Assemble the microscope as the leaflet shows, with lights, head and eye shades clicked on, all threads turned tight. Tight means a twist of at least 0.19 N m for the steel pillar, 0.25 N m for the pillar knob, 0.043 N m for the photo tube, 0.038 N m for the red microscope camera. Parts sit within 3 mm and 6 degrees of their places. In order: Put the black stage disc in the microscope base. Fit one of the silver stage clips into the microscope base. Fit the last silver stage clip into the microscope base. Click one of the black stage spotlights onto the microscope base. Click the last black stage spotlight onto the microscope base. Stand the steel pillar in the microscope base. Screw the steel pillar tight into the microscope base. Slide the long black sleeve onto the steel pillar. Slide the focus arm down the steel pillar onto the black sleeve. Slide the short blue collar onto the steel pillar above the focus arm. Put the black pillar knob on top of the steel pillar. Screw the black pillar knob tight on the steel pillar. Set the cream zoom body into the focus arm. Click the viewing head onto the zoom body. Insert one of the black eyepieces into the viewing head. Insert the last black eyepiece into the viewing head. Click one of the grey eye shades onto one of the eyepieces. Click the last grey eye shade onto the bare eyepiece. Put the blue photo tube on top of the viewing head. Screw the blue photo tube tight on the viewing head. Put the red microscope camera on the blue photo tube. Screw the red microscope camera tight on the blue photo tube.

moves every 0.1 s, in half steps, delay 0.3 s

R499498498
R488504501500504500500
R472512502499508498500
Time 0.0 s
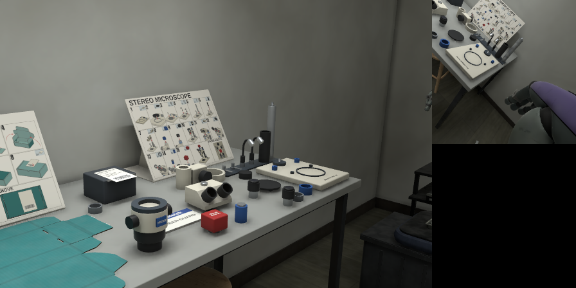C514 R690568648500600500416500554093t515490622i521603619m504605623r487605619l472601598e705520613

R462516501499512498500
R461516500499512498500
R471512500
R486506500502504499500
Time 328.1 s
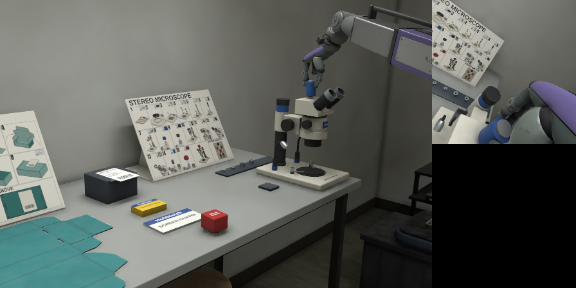C514 R579551662500600500445500583026t515525622i524567623m506567623r492529564l483531556e605505617

R500502500
R502504499501500504500
R502504499
R502504499499500503500
R502504499
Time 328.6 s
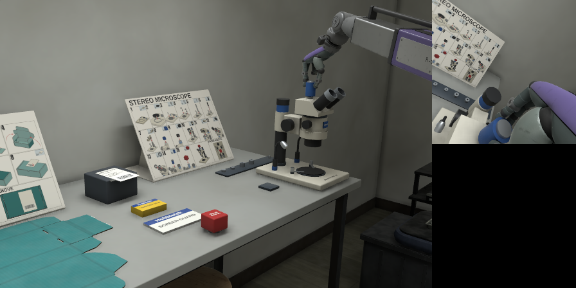C514 R578551662498600499444499583026t515525622i524567623m506567623r492529564l483531556e605505618

R502506499
R501506497
hold
R502498499
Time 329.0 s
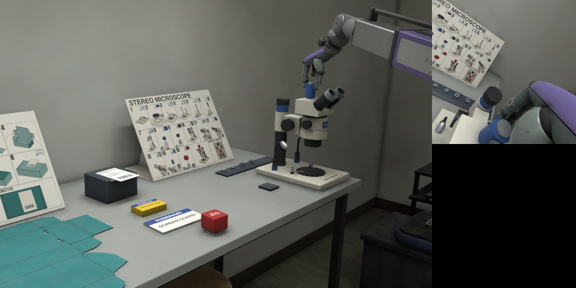C514 R579552662497600499444499583026t515525622i524567623m506567623r492529564l483531556e606507618

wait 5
R502498499500524500500t503514496m501495498
R502498499500552500500t503511497i498491498m501496499
R501498497500584500500t502510498i498492498m500497499
R501500497500606500500t501509498
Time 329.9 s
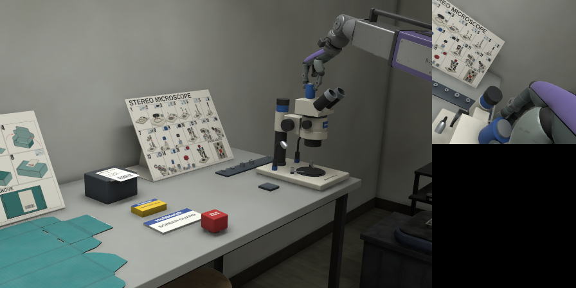C514 R579553662497600499444499583026t515525622i524567623m506567623r492529564l483531556e606507618

R499498496500618500500t500508498i499493498m500498499r500500499l501500502
R499498498501624497500t500507499i500493499r500501500
R499498498501624497500l501500503
R499498498501624497500t500506499r499501501l501500503
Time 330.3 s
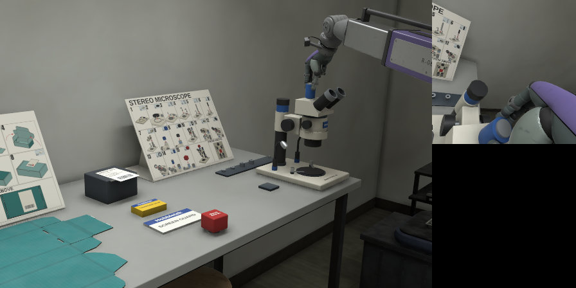C514 R579553662496600500491499600027t517525622i523567623m506567623r492529564l483531556e596507612

R499498498501622497500i499494499m500498500l500500503
R499500498499620498500t501505499i499496499m500499500
R500500500499600498500t501502500i500499500m500499500r500500499l501500500
R500498500498574497500t501500500i500501500m500500499l501500499
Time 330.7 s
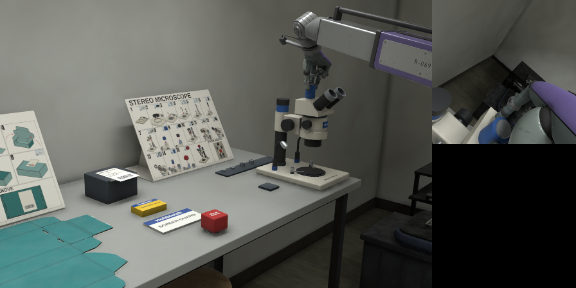C514 R579553662497600503568500573028t515524622i524567623m507567622r492529566l483531558e576507616

R500498500498542497500t501499500m500501500
R500498500497514499500i500501500m500501500
R502498499494482502500t500499500i500501500m500501500r500500499
R502498499492452503500t500497500i500503500m500503500
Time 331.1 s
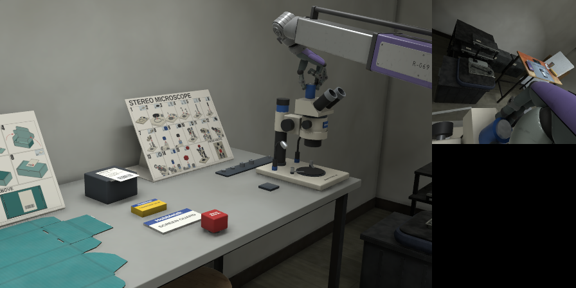C514 R579553662501600504599499512029t515523622i524568623m507568623r492530566l483531558e564506631

R502498499494418502500t500495500i500506500m500506500r500500503l500500502
R502498499498394501500t500497500i500506500m500505500r499501507l500499505
R501498497500380500500t500499500r499501507l500501508
R502498496501378502500t500501500r499501507l500501505
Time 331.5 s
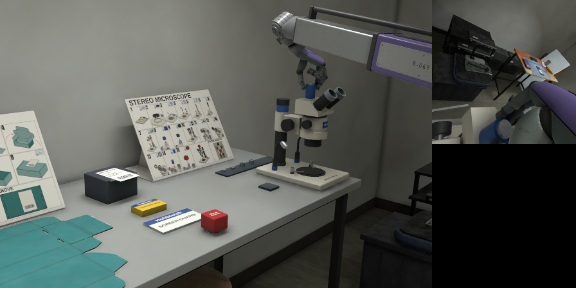C514 R579553662500600501598500520033t515522622i524570623m507570623r492529566l483531558e564506631

R502498496501378502500
R503498498502378503500r500501503l500501502
R502498499502376503500r500501502l500501506
R502496499502378503500
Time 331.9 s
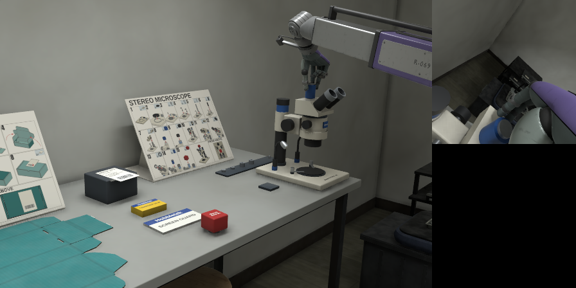C514 R578553662500600498556501583041t515519622i524575623m507575623r491530574l483531565e578506616

R502496499502376503500l500501502
R503496501501376502500l500500502
R503498501499376503500
R500498500499380503500t500503499i500493499m499498500
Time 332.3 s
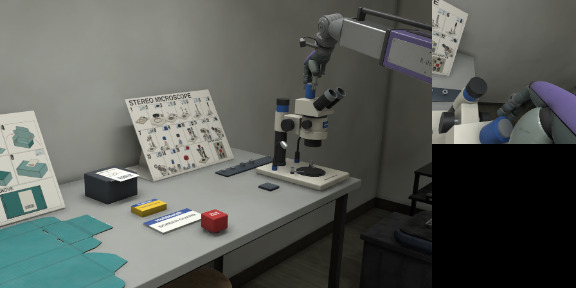C514 R578553662501600499475502597040t515520622i524576623m507575623r491532578l482532569e597507613

R500498500499398506500t500506499i500490499m499495500
R500496500498428504500t500505500i500492500m500495500
R502498499498482501500t500504500i499498500m500495500
R502498499498534501500t500498500i499502500m500495500
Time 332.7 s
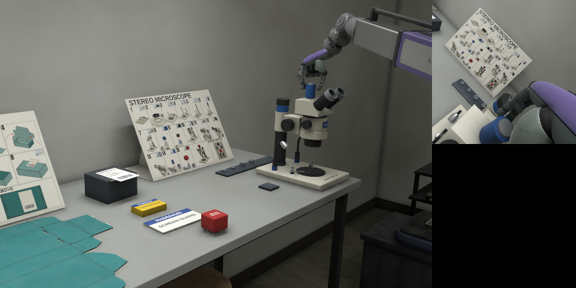C514 R579553662502600500412502547038t515521622i524574623m507575623r491532579l482532570e610506628

R501500497498578501500m500495500
R501500497500606500500t500503500i500495500m500499500l500501500
R501498497502618499500t500507499i500493499m500498499r500499496l501500498
R501498497502622499500l501499497
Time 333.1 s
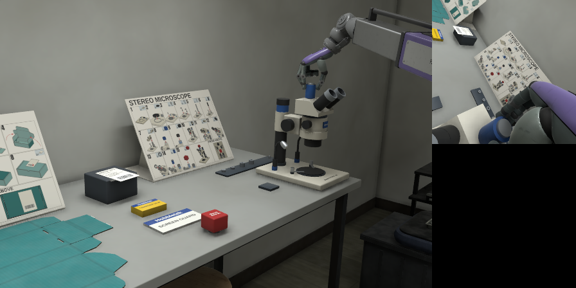C514 R579553662501600500404501529030t516524622i524570623m506569623r491532579l482532570e612506633

R501498497503622501500i499494499m500497499r500499496l501499496
R501498497502624499500r500499496l501499497
R499496498502624499500r500499496l501500497
R499496498501624497500m500497499r500499496
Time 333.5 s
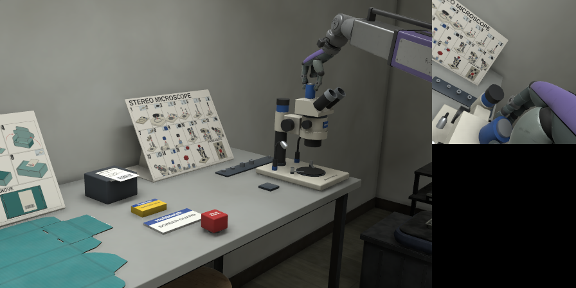C514 R579553662500600498451502587028t515525622i524568623m506569623r491531576l482531568e603507617

R499498498502622496500t501505499r500499496l501500498
R500498500501622497500
R500498500501622497500
R500498500499622498500t501504499i499496499m500498499r500500498
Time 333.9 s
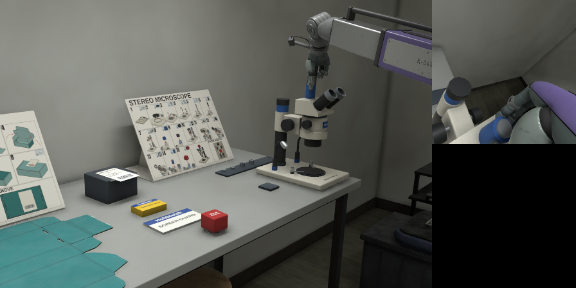C514 R579553662499600499533502594028t515525622i524568623m506568623r491530572l483531564e585506613

R499496498499602498500t500502500i500499500m500499500r500500499
R500496500498576497500t501500500i500501500m500501500r500500501l500500501
R500496500498542497500t500499500i500501500
R500498500499514498500i500501500m500501500
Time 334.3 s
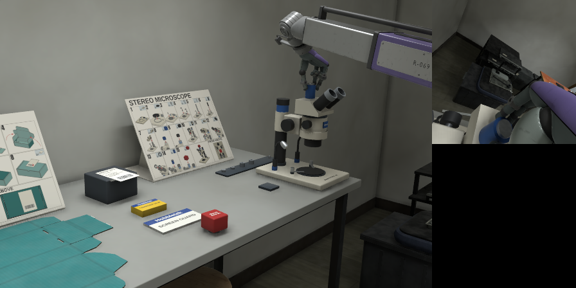C514 R579553662499600501592501539028t515524622i524568623m506568623r492529571l483530562e568506626

R501498497498482501500t500499500i500501500m500501500
R501498497498452501500t500497500i500503500m500503500
R503498498500418500500t500495500i500506500m500506500r500501502l500501502
R502498499500392500500t501497500m500504500r500501503l500500504
